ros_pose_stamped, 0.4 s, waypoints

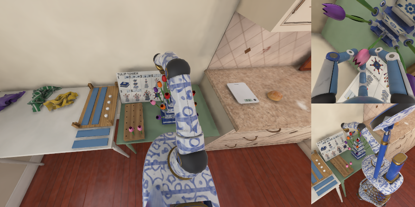R 615 -18 239, -7 -39 -92, -19 91 -37, 31, tips 0 -23 146, 21 13 146, -20 10 146. Base. Camera 12 146 866, 57 -4 -82, -7 -100 0
pose: {position: {x: 0.6150, y: -0.0184, z: 0.2393}, orientation: {x: 0.088, y: -0.975, z: 0.196, w: 0.053}}
gripper: {position: 0.0309}
thumb: {thumb_x: 0.0000, thumb_y: -0.0233, thumb_z: 0.1461}
index: {index_x: 0.0207, index_y: 0.0126, index_z: 0.1460}
middle: {middle_x: -0.0204, middle_y: 0.0104, middle_z: 0.1459}
base: {forward: 0.0000, left: 0.0000, turn_left: 0.000}

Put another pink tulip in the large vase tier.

pose: {position: {x: 0.6114, y: -0.0178, z: 0.2300}, orientation: {x: 0.089, y: -0.975, z: 0.196, w: 0.058}}
gripper: {position: 0.0160}
thumb: {thumb_x: -0.0010, thumb_y: -0.0167, thumb_z: 0.1442}
index: {index_x: 0.0157, index_y: 0.0095, index_z: 0.1440}
middle: {middle_x: -0.0131, middle_y: 0.0038, middle_z: 0.1427}
base: {forward: -0.0001, left: 0.0000, turn_left: 0.000}
